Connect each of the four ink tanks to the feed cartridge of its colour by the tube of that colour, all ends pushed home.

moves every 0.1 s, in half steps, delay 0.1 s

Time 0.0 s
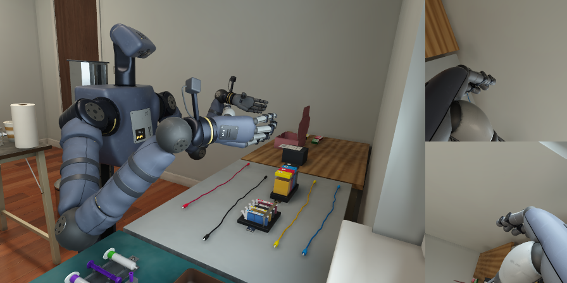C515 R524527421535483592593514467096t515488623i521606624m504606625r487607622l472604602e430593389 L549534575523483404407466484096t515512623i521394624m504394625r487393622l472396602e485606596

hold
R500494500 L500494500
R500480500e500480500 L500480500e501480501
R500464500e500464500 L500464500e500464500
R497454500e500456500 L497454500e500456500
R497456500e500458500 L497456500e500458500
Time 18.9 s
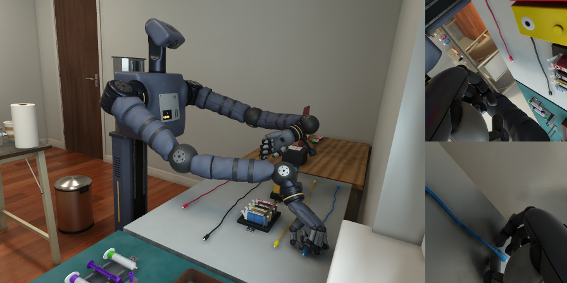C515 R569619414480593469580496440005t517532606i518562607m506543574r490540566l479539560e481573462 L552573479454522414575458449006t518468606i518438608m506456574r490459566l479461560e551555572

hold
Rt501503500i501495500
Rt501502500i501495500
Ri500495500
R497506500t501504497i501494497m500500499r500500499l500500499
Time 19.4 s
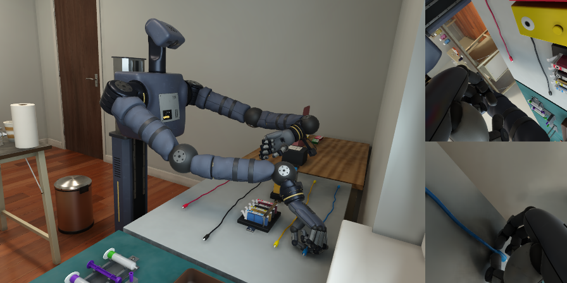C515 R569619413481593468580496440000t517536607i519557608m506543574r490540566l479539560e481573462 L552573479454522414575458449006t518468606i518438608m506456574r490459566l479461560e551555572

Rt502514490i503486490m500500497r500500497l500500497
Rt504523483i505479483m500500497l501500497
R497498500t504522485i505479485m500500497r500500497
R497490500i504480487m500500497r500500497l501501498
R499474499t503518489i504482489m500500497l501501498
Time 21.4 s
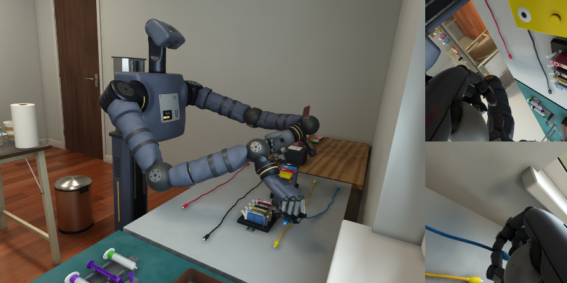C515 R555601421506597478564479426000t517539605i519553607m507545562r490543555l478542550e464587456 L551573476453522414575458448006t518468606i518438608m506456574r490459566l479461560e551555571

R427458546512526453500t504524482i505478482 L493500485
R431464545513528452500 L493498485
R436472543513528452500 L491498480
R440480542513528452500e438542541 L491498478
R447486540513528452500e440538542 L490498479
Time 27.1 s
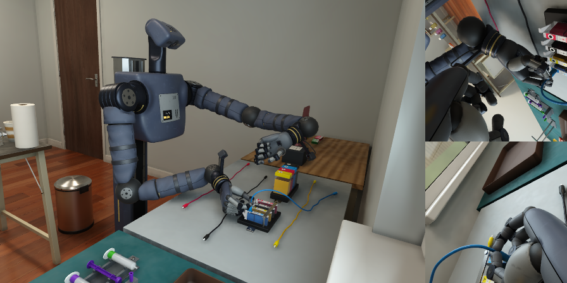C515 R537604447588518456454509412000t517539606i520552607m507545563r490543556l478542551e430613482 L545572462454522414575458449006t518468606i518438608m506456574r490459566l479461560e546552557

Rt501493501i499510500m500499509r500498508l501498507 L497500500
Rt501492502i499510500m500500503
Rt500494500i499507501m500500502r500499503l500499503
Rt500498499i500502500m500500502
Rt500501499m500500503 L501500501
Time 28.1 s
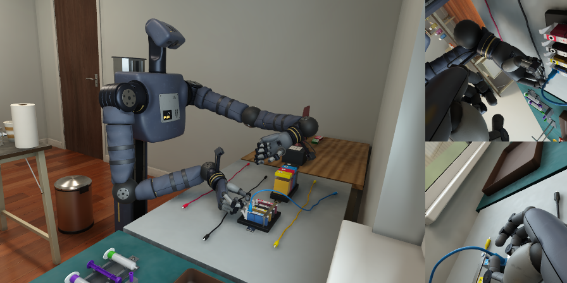C515 R533601448588521458456506410006t518532606i518562608m507544574r490540566l479539559e427613482 L545572463454522414575458449006t518468606i518438608m506456574r490459566l479461560e546552558

R501452484487472548500e505482438 L504502513
R510458479485472550500e515476433 L506502517
R514464474485470550500e522470429 L507500518
R518472467485470550500e526466427 L507500518
R522478463485470550500e530460429 L507500518
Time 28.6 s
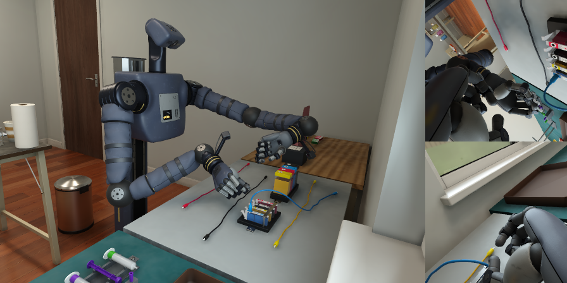C515 R533591445581553475483480403006t518532606i518562608m507544574r490540566l479539559e429608466 L547572467454522414575458449006t518468606i518438608m506456574r490459566l479461560e548553562

R526486461484470551500e533454432 L507500518
R529492459482470550500e534450436 L509500520
R532500458485472550500e536448443 L506500520
R533504457485472550500 L506498517
R535508458485470550500 L507500515
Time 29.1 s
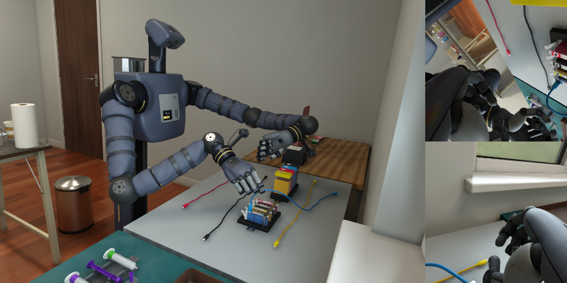C515 R540589435554582483522467408006t518532606i518562608m507544574r490540566l479539559e438595448 L549572472454522414575458449006t518468606i518438608m506456574r490459566l479461560e550554567

R535514461485470550500 L507500515
R533520466487470548500 L506500514
R531524468484470548500 L504500513
R526528473484470548500 L503500511
R524530478485472547500 L503500511
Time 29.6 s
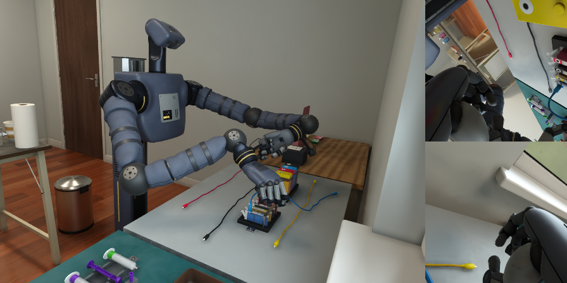C515 R548594424513597479563476427006t518532606i518562608m507544574r490540566l479539559e452580439 L550572476454522414575458449006t518468606i518438608m506456574r490459566l479461560e551555571

R518530484488476541500 L504500510
R513528490491478536500 L503500508
R507522496492482528500 L502500507
R504516499492488520500 L501500504
R501512501495492511500 L500500503
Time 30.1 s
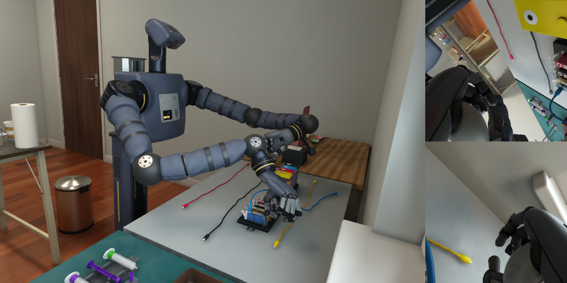C515 R551601420486594470581493442006t518532606i518562608m507544574r490540566l479539559e459575440 L551572478454522414575458449006t518468606i518438608m506456574r490459566l479461560e551555572

hold
hold
R500498500500500500500
hold
R501508501
R500522503
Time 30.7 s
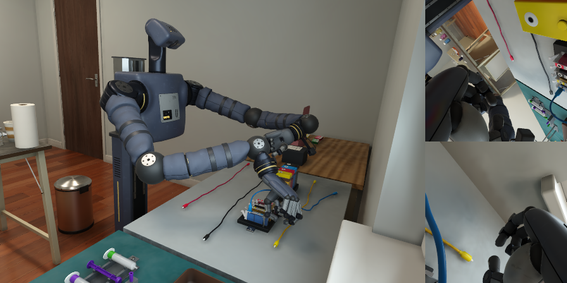C515 R551603420483593467584496445006t518532606i518562608m507544574r490540566l479539559e460574441 L551572479454522414575458449006t518468606i518438608m506456574r490459566l479461560e551555573

R500538503500502500500
R500550503
R500556503500502500500
R500550503e499512507
R500540503
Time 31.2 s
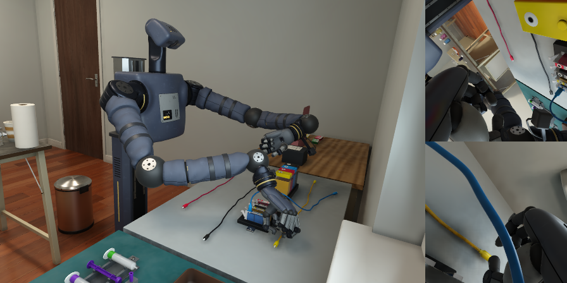C515 R551614421482593468583497444006t518532606i518562608m507544574r490540566l479539559e459578443 L551572479454522414575458449006t518468606i518438608m506456574r490459566l479461560e551555573

R500530500
R500520500
R500508500
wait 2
Rt500503501i500496501
hold
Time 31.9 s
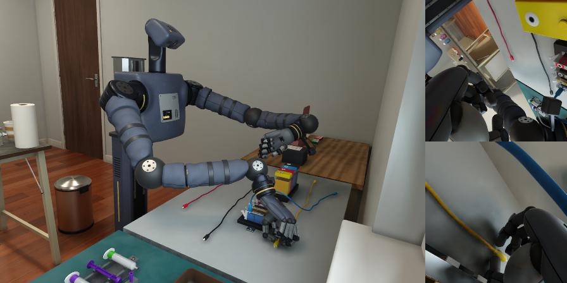C515 R551619421482593467583496444006t517532606i518562607m507544574r490540566l479539559e459579444 L551572479454522414575458449006t518468606i518438608m506456574r490459566l479461560e551555573

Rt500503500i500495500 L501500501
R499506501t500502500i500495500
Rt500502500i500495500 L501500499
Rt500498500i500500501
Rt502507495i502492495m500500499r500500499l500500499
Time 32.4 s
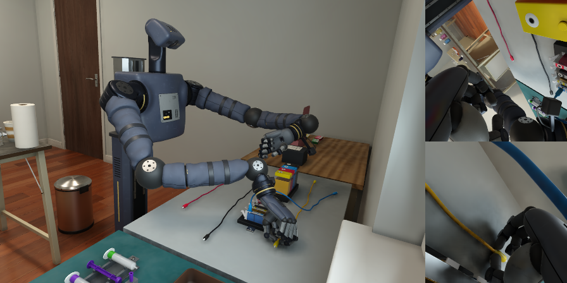C515 R551619421483593467583496444000t517535607i518557608m507544574r490540566l479539559e459579444 L551572479454522414575458449006t518468606i518438608m506456574r490459566l479461560e551555573

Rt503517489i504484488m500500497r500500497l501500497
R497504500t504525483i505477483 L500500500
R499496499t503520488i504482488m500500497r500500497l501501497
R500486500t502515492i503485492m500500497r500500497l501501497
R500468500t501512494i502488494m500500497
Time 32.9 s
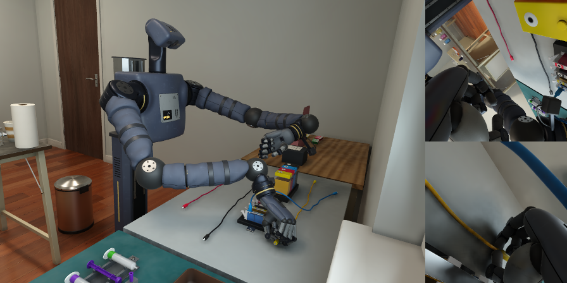C515 R551620421482593467583496444000t518539603i519553605m507544571r490540563l479539556e459580444 L551572479454522414575458449006t518468606i518438608m506456574r490459566l479461560e551555573

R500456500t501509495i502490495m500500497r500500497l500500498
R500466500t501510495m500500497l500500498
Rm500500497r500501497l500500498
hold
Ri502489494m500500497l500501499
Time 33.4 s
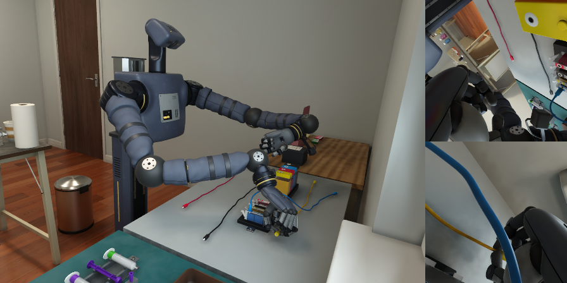C515 R551613421482593467583496444000t517539605i519553607m507544565r490540558l479540552e459577443 L551572479454522414575458449006t518468606i518438608m506456574r490459566l479461560e551555573

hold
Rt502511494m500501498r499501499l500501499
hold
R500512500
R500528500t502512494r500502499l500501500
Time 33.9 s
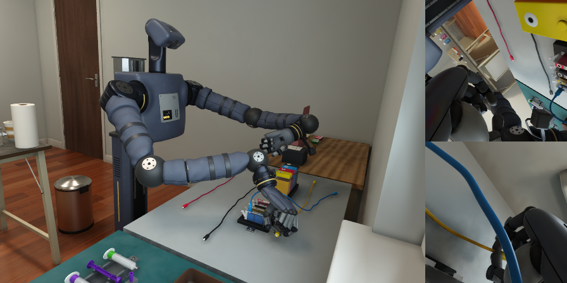C515 R551613421482593467583496444000t517538606i520552607m507545563r490541557l478541551e459577443 L551572479454522414575458449006t518468606i518438608m506456574r490459566l479461560e551555573

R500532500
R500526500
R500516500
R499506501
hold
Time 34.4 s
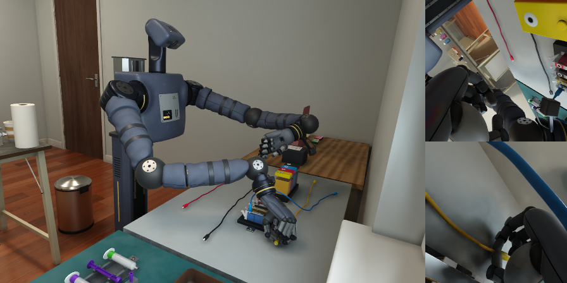C515 R551619421482593467583496444000t517539606i520552607m507545562r490543556l478542551e459580444 L551572479454522414575458449006t518468606i518438608m506456574r490459566l479461560e551555573

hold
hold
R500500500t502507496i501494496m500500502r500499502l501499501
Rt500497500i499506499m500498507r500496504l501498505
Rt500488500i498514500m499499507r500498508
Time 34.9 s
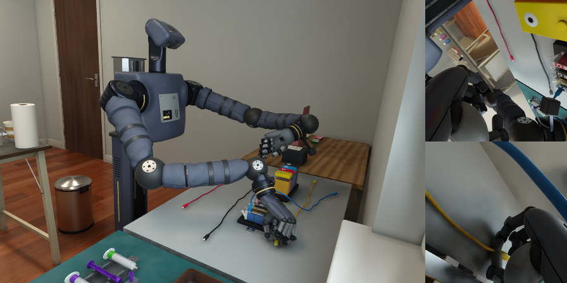C515 R551619421482593467583496444000t517538606i520553607m507545564r490542557l478541552e459580444 L551572479454522414575458449006t518468606i518438608m506456574r490459566l479461560e551555573

Rt500487501i497516500m499500506r500499505
Rt500490502m500500506r500500503l500500502
Rt500496500i499504500r500500502l500500502
Rr500500502
Rr500500502l500500502
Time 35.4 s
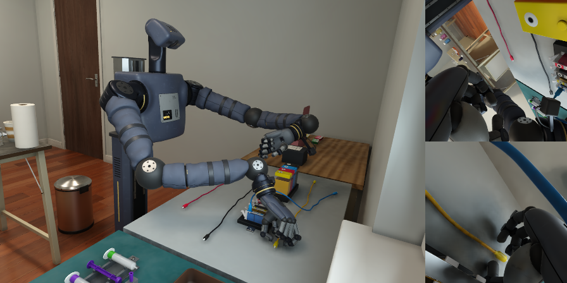C515 R551619421482593467583496444016t517525607i517569607m506543574r490540564l478540557e459580444 L551572479454522414575458449006t518468606i518438608m506456574r490459566l479461560e551555573

hold
hold
R500490500l501499501
R500476500
R500454500
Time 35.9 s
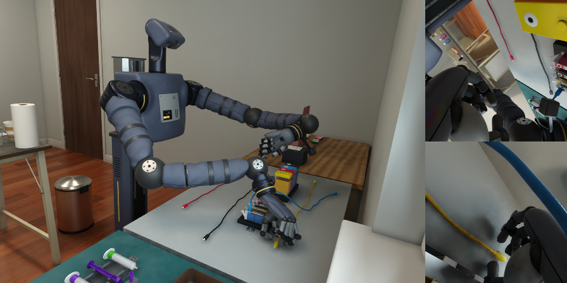C515 R551618421482593467583496444016t517525606i517569607m507543574r490540566l479539560e459580444 L551572479454522414575458449006t518468606i518438608m506456574r490459566l479461560e551555573

R500440500
R500454500
hold
hold
hold
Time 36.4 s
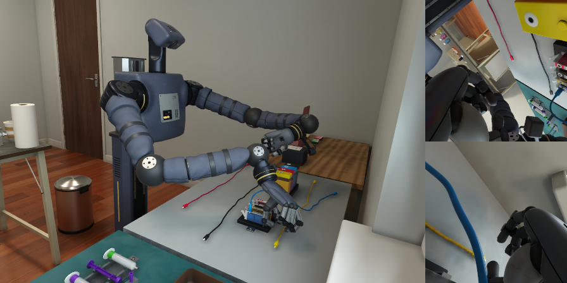C515 R551609421482593467583496444016t517525606i517569607m507543574r490540566l479539560e460577442 L551572479454522414575458449006t518468606i518438608m506456574r490459566l479461560e551555573

R496512499500494500500t500505500i500496500e491498492
R491526497500490500500
R490540496500488500500i500496500
R493546499500490500500i500496500
R496540499t500501500
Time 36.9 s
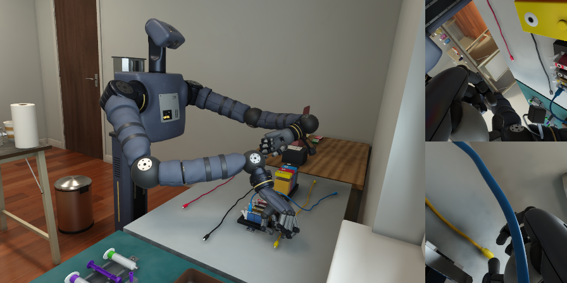C515 R550615420484593466587497450009t517530606i518565607m507543574r490540566l479539560e457578441 L551572479454522414575458449006t518468606i518438608m506456574r490459566l479461560e551555573

R499528499500498500500t500502500
R500516500t501504498i501495498m500500499r500500499l500500499
Rt500501500i500500501m499500500r500501500l499500500
Rt501503499i501496499m500500499r500500499l500500499
Rt501507497i501493497m500500497r500500497l500500498
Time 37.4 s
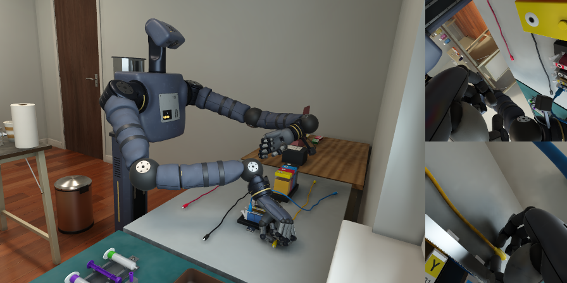C515 R549620420485593466587496451004t517533605i518560606m506543574r490540565l478539559e455580442 L551572479454522414575458449006t518468606i518438608m506456574r490459566l479461560e551555573

Rt502512495i502489495l501501497
Rt502518491i503484491m500500497r500500497
Rt503522487i504480487m500500497r500500497l501501498
R497496500t503522486i504480486m500500497l500500498
R499488499t504523484i505478484m500500497r500500497l500500498
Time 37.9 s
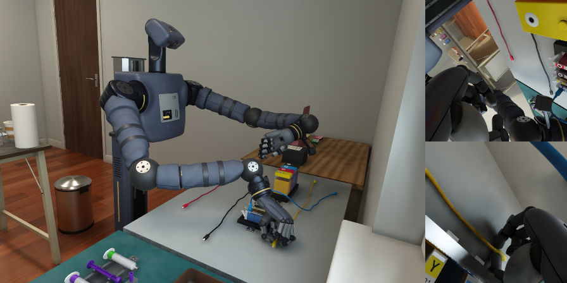C515 R549620420485593466587496451000t517536605i519558607m506543569r490540561l479540556e455580442 L551572479454522414575458449006t518468606i518438608m506456574r490459566l479461560e551555573

R500470500t503522484i504479485m500500497l500500498
R500456500t503519488i504482489m500500497r500501497l500501498
R500466500t502515490i503486492m500500497l500501498
Rt501511493i502489494m500500497r500501497l500501498
Rm500501498l500501498
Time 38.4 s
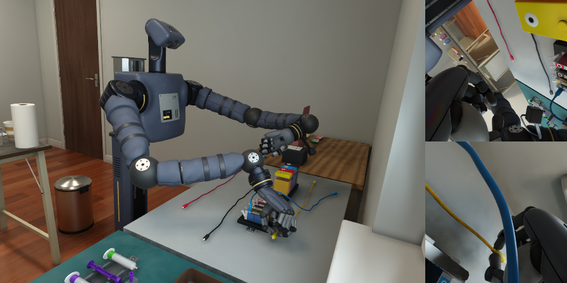C515 R549613420485593466587497451000t518536607i518557607m506543564r490541557l478541552e455578440 L551572479454522414575458449006t518468606i518438608m506456574r490459566l479461560e551555573

Rr499501499
R499502501
R499514501
R500528500t501512493m500501500r500502500
R500532500
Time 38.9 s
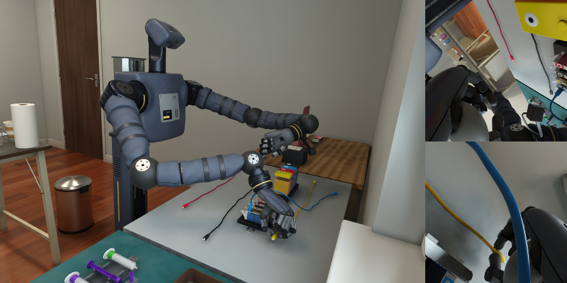C515 R549615420485593466587497451000t518536606i519557607m506544563r490542556l478542551e455578440 L551572479454522414575458449006t518468606i518438608m506456574r490459566l479461560e551555573

R500526500
R500514500
hold
hold
Rt500509495i501492496
Rt500503498i500497498
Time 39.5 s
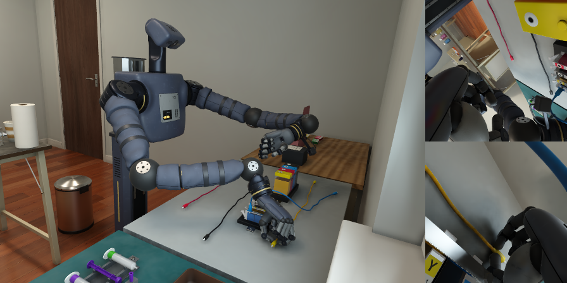C515 R549619420485593466587497451000t518536606i519557607m506545563r490543556l478542551e455580442 L551572479454522414575458449006t518468606i518438608m506456574r490459566l479461560e551555573

Rt500499500i500501500
Rt500498500i500502500
Rt500496501i500504500
Rt500495500i499505500
Rt500491501i499509500m500499505r500498503l500498504
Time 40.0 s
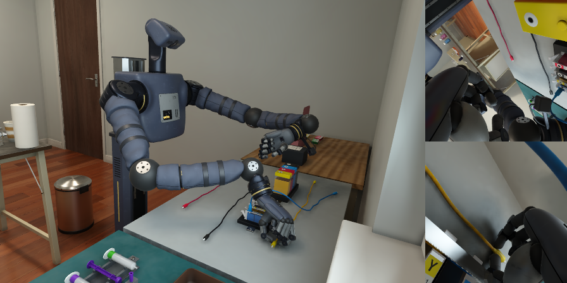C515 R549619420485593466587497451003t518534606i518559608m506545563r490543556l478542551e455580442 L551572479454522414575458449006t518468606i518438608m506456574r490459566l479461560e551555573

Rm500498507r500499503l500499503
Rt499495500m500498508r500498506l501498506
Rm500500506r500499504l501500503
Rl500500503
Rm500501502r500500502l500500502
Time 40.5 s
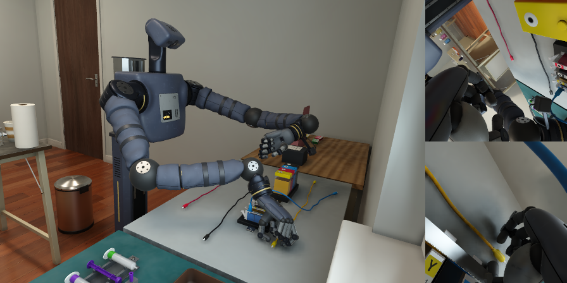C515 R549619420485593466587497451016t517525607i517568608m506543572r490541562l478540556e455580442 L551572479454522414575458449006t518468606i518438608m506456574r490459566l479461560e551555573

R499498501r500500502
R499488501m500500501r500500502
R500474500t500501500r500500502l501500501
R501454499
R500442500
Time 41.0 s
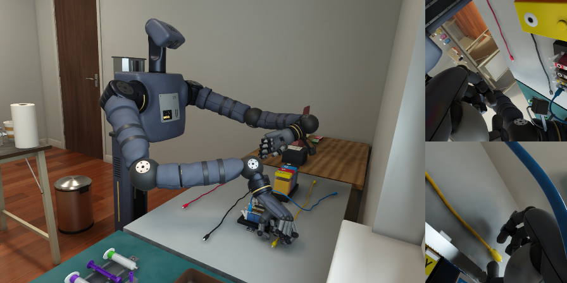C515 R549617420485593466587497451016t517525607i517568608m506544574r490541565l478540558e455579441 L551572479454522414575458449006t518468606i518438608m506456574r490459566l479461560e551555573

R500458500r500499501
R500484500l500499501
hold
hold
R503516500t500505500i500495500e501498499
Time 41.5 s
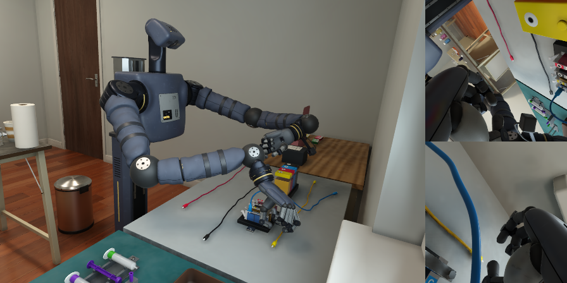C515 R549608420485593466587497451015t517526607i517568608m506544574r490540566l479539560e456577440 L551572479454522414575458449006t518468606i518438608m506456574r490459566l479461560e551555573

R504530501
R503540500t501504500i501495500
R503546500
R501538499t500501500i500499500
R500526500t500499499i500497499
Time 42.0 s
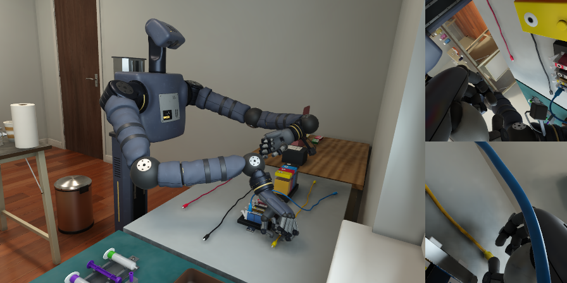C515 R550617420484593466587497451007t518531607i518563608m506544574r490540566l479539560e456579441 L551572479454522414575458449006t518468606i518438608m506456574r490459566l479461560e551555573

R500514500t500505497i501492497m500500498r500501498l500501498
Rt500501499i500498499m499500500r500501500l500501500
Rt501505499i500497499m500500498r500501498l500501498
Rt501505499m500500497r500500497l501500497
R501504501t501503500i500500501l501500497
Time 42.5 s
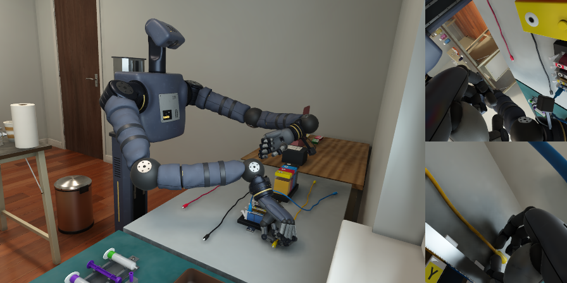C515 R550620420485593466587496451002t517534604i519558606m506544573r490541565l478540559e456580442 L551572479454522414575458449006t518468606i518438608m506456574r490459566l479461560e551555573

Rt501503500i501497500m500500497r500500497l501501498
Rt502510496i502490496m500500497r500500497l500500498
R499504501t502518490i503483490m500500497l500500498
Rt503522486i504480487m500500497r500500497l500500498
R497502500m500500497l500501498
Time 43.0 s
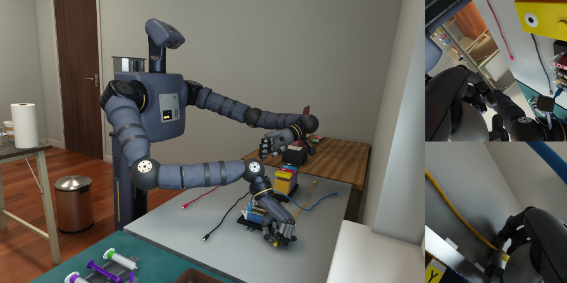C515 R551620420485593466587496451000t518539604i520554605m506544567r490540560l479540554e456580442 L551572479454522414575458449006t518468606i518438608m506456574r490459566l479461560e551555573

R497496500m500500497r500501498l500501498
R497488497t503521485i504480486m500501498r500501498l500501498
R499468499t503520486i504481487m500501498
R500456500t503517490i504484490m500501498r499501498l500501498
R500468500t502513493i503487493m500501498r499501498
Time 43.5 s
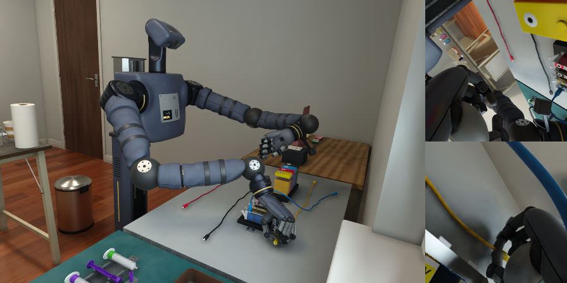C515 R550617420485593466587497451000t518540604i519553606m506545563r490541557l478541551e456579441 L551572479454522414575458448006t518468606i518438608m506456574r490459566l479461560e551555573

R500488500t501510495i502490495
Ri502489494r500502499
Rt502511494
R500496500
R499482501503506491500 L499500499
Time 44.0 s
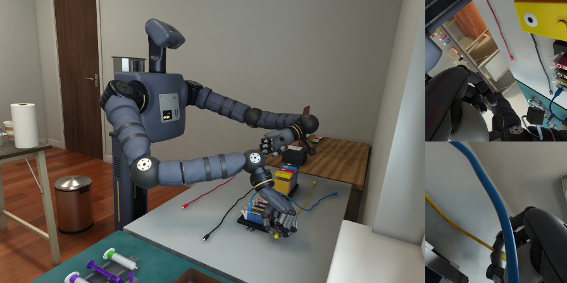C515 R550613420485593466587497451000t518539606i520553607m506546561r490544555l478542550e457577440 L551572479454522414575458449006t518468606i518438608m506456574r490459566l479461560e551555573

R496466501505514480500 L497500494
R492450506509520467500 L494500492
R489438511511526457500 L496498490
R486436520512530453500m500499501r500500501l500500501 L496500490
R485440527512532453500t502514492i502487492e472522503 L496500487
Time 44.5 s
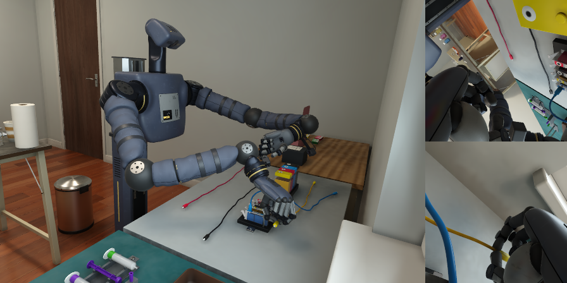C515 R549601422505596474574479436000t518539606i520553607m506546561r490544555l478542550e450581440 L551572477453522414575458448006t518468606i518438608m506456574r490459566l479461560e551555571

R484448534512532453500t502517490i502485490 L493500485
R481456537513532452500t503519488i503483488 L493498482
R479466541512532450500t503521485i504481485 L491500480
R479474544512532450500t504523483i505479483 L491500480
R480482547513532452500t504524482i505478482 L491500480
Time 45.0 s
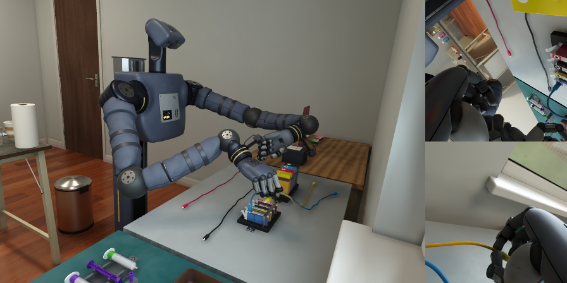C515 R546589431538590479542463417000t517540606i519553607m506545562r490544556l478542551e445588444 L549572473453522414575458448006t518468606i518438608m506456574r490459566l479461560e550555567

R481488548513530452500 L493500482
R482496547511532452500 L493500482
R484502548511532452500t504521485i505480485e492542560 L494498483
R485510547513532452500t504519487i504482487m500500501r500499500e492538562 L494498483
R488516541513532452500t503517489i503484489r500499501l501499501e494536567 L494500486
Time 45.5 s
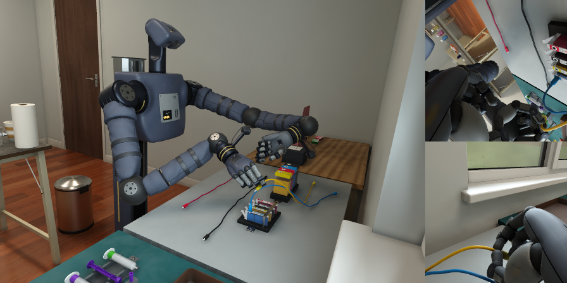C515 R541586445570565471494465406000t517540606i519553607m506545562r490544556l478542551e441603462 L547572467453522414575458448006t518468606i518438608m506456574r490459566l479461560e548553561

R492524537512532450500t503514492i503486492m500500502e494532569 L494500489
R495528534512532450500t502511494i502489494m500500501e497528567 L494500489
R499534527511530452500t502508495i502492495e501520562 L494500489
R502538518511528455500t501506497i501495497m500500501r500500501l500500501e507514556 L496500490
R503538511511526460500t501504498i499496498m500500503r500499502l501499502e511508547 L498500493
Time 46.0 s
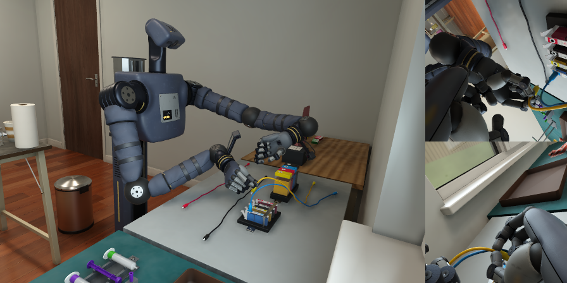C515 R540591452582538457459485410000t518539607i521553608m506545564r490543557l478541552e441609476 L545572464453522414575458448006t518468606i518438608m506456574r490459566l479461560e546553559

R506534506509522467500 L498500493
R507526501508516474500m500499503r500499503l501499502 L497500494
R504518499504510482500 L497500494
R501510499503506491500t501506497i500495497
hold
